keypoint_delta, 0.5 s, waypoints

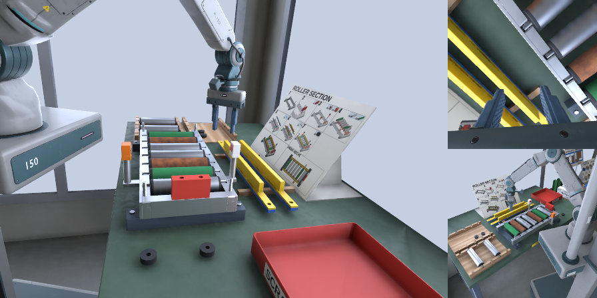R 20 239 849, 1 100 1, -94 0 34, 49. Base. Camera 367, 3 34 94, 100 -9 0

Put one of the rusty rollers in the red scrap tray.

R354497504462500461533498538 B500500500
